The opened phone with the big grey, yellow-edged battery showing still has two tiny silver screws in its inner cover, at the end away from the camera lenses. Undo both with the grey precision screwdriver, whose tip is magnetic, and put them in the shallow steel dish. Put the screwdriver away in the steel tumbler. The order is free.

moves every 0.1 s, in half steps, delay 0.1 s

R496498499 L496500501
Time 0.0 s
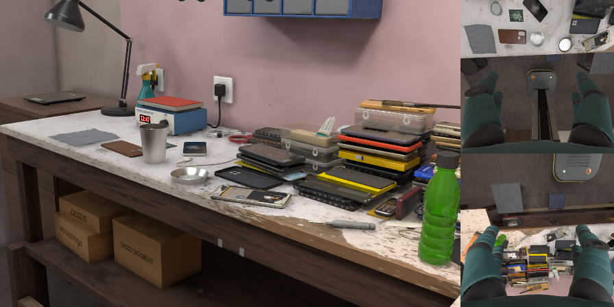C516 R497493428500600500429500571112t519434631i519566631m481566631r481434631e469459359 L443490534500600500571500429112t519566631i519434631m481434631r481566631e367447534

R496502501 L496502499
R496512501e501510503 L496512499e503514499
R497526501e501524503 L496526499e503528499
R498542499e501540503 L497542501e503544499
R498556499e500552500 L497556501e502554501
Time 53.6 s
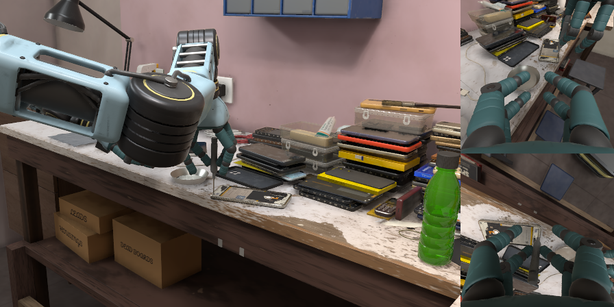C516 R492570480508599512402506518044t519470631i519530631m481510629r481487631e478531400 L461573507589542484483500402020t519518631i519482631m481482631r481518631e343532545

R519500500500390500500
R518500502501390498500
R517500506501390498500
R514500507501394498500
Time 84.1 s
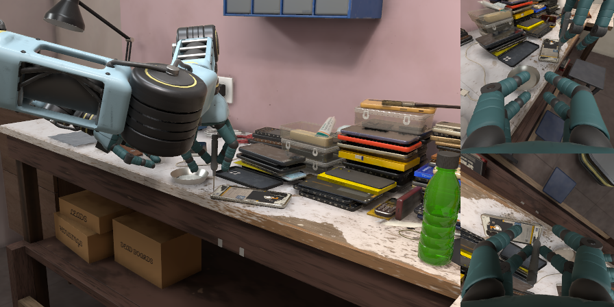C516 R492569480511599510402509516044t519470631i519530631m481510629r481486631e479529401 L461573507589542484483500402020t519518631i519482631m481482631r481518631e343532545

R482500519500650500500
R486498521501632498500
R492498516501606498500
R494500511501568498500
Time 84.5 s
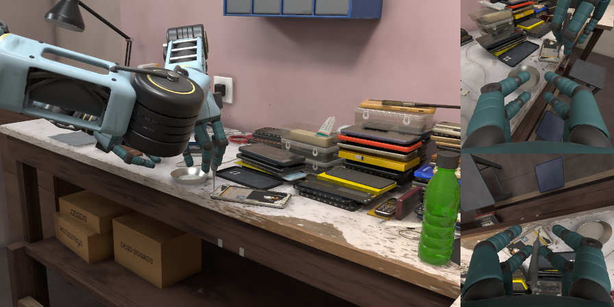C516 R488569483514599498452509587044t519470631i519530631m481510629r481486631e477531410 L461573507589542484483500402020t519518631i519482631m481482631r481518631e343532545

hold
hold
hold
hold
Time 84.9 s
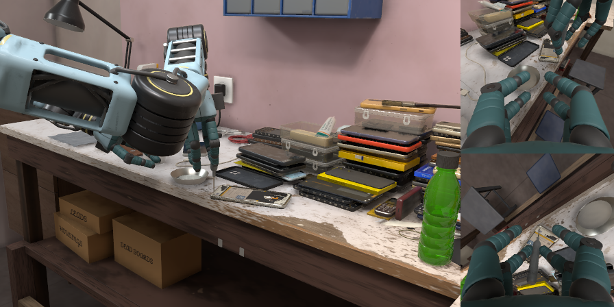C516 R488569485514599494480509597044t519470631i519530631m481510629r481486631e476532413 L461573507589542484483500402020t519518631i519482631m481482631r481518631e343532545

R498500499500500500500
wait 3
R498500499
R498504499
R498506499
R498506499
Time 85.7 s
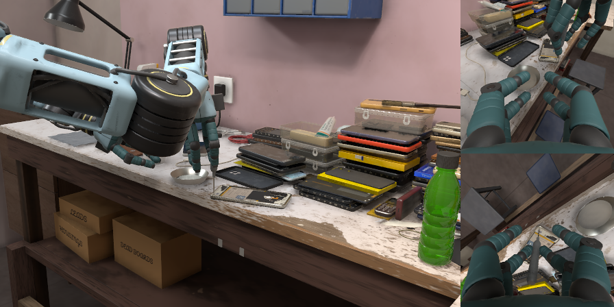C516 R488570485514599494480509598044t519470631i519530631m481510629r481486631e476532414 L461573507589542484483500402020t519518631i519482631m481482631r481518631e343532545

hold
hold
hold
R499502496498494499500
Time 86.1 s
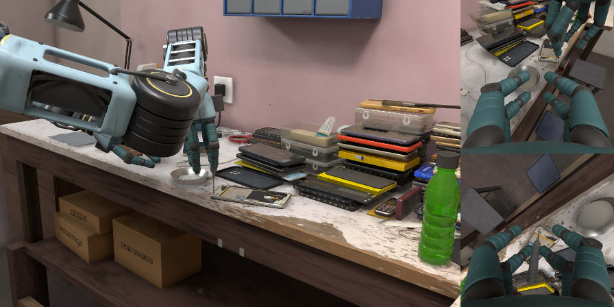C516 R488570485514599494480509598044t519470631i519530631m481510629r481486631e476532414 L461573507589542484483500402020t519518631i519482631m481482631r481518631e343532545

R500502494498484499500
R499502491498466499500
R500502489500448500500
R503502486499430502500
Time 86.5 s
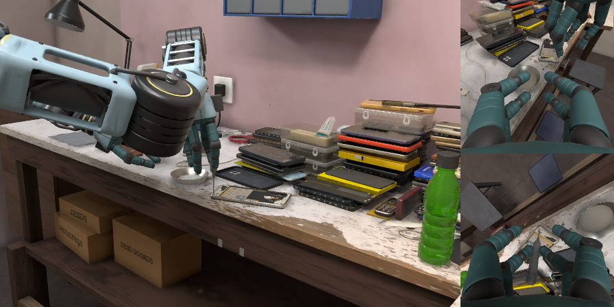C516 R488570484515599494471510595044t519470631i519530631m481510629r481486631e476532413 L461573507589542484483500402020t519518631i519482631m481482631r481518631e343532545

R505502485499418502500
R508502484499410502500
R510502484500406500500
R510502484500406500500
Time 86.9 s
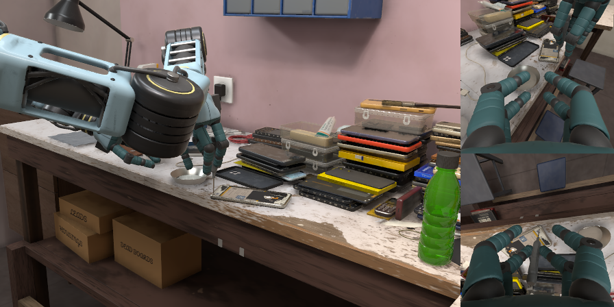C516 R489570483516599500439510578044t519470631i519530631m481510629r481486631e478531408 L461573507589542484482500402020t519518631i519482631m481482631r481518631e343532545

R511502487500406500500
R513502488500406500500
R514502490499406502500
R515502493498404499500
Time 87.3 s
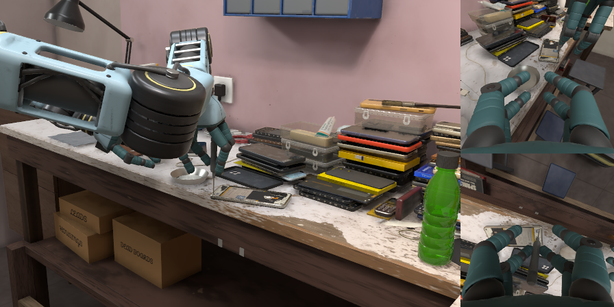C516 R491570481513599509406510533044t519470631i519530631m481510629r481486631e479530401 L461573507589542484482500402020t519518631i519482631m481482631r481518631e343532545

R517502495498406499500
R516504497500406500500
R517502500500406500500
R516502502500404500500
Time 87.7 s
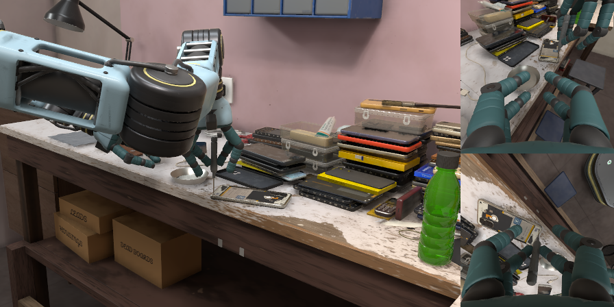C516 R493570480507599513402509484044t519470631i519530631m481510629r481486631e479528398 L461573507589542484483500402020t519518631i519482631m481482631r481518631e343532545

R516502504500404500500
R515502505500406500500
R512502507500406500500
R511504510500406500500
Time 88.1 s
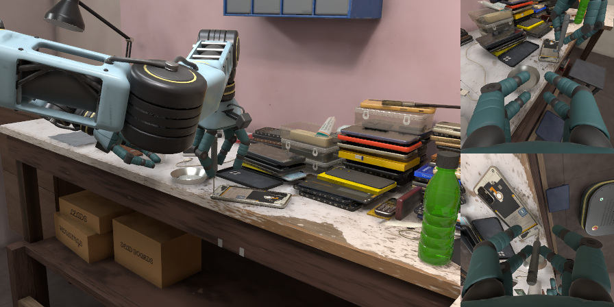C516 R495570481501599515418509443044t519470631i519530631m481510629r481486631e480527398 L461573507589542484483500402020t519518631i519482631m481482631r481518631e343532545

R510502512500406500500
R508502513500406500500
R506502513501406498500
R503502514501404498500
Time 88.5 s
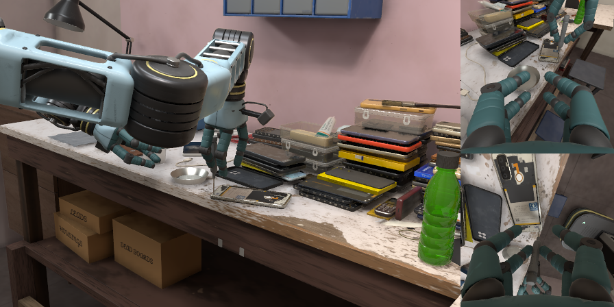C516 R497570483492599513461509408044t519470631i519530631m481510629r481486631e480526402 L461573507589542484483500402020t519518631i519482631m481482631r481518631e343532545

R503500514501406498500
R501500515501406498500
R498500516501406498500
R496500516501408498500
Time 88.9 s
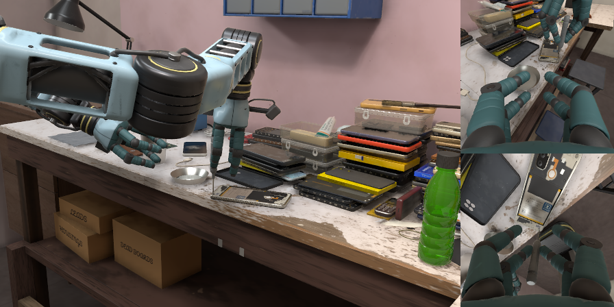C516 R498570485487599508511509401044t519470631i519530631m481510629r481486631e479525408 L461573507589542484483500402020t519518631i519482631m481482631r481518631e343532545

R495500515500408500500
R493500514500410500500
R491502512500412500500
R490500511501414498500
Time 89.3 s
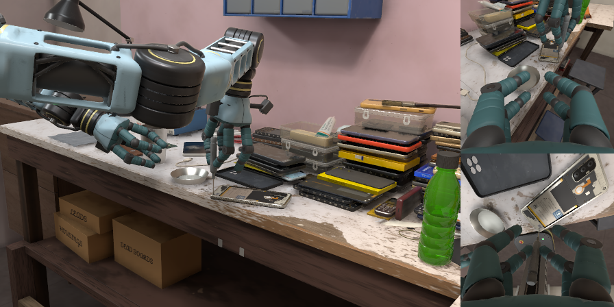C516 R497571487484599501557510418044t519470631i519530631m481510629r481486631e478523415 L461573507589542484483500402020t519518631i519482631m481482631r481518631e343532545

R488500510501416498500
R487500508501418498500
R487500508500418500500
R487500506500420500500
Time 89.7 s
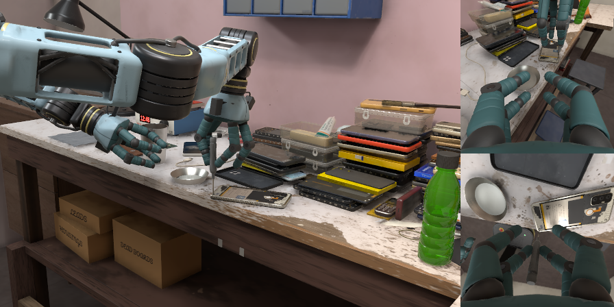C516 R496570489486599495584509447044t519470631i519530631m481510629r481486631e477522420 L461573507589542484483500402020t519518631i519482631m481482631r481518631e343532545

R485500505500420500500
R484500503500420500500
R482500502500420500500
R483500500500418500500
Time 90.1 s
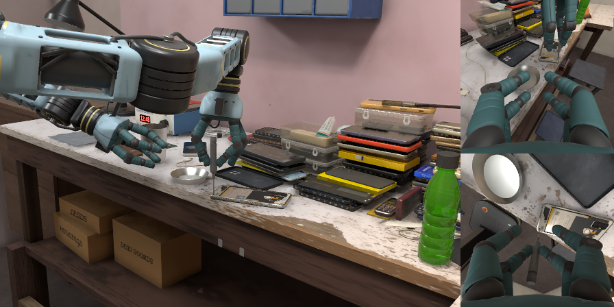C516 R493570490490599488599509492044t519470631i519530631m481510629r481486631e476521423 L461573507589542484483500402020t519518631i519482631m481482631r481518631e343532545

R484500498500418500500
R484500496500418500500
R485500495502416501500
R484500492502416501500
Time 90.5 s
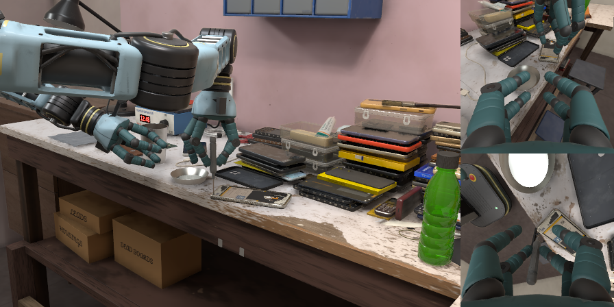C516 R491570490496599485593509536044t519470631i519530631m481510629r481486631e476520424 L461573507589542484483500402020t519518631i519482631m481482631r481518631e343532545

R484500492500414500500
R484500490500412500500
R488500487500410500500
R490500486499410502500
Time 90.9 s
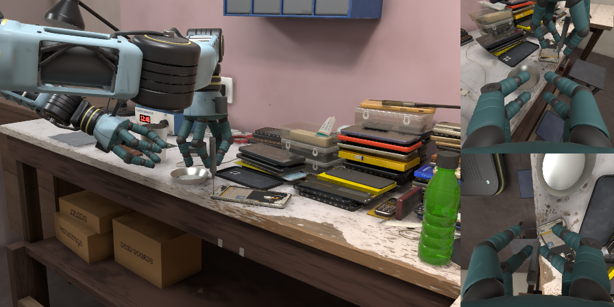C516 R489570489502599485571509570044t519470631i519530631m481510629r481486631e477519421 L461573507589542484482500402020t519518631i519482631m481482631r481518631e343532545

R490500486499416502500
R493500491499440502500
R494500494500466500500
R497500497500486500500
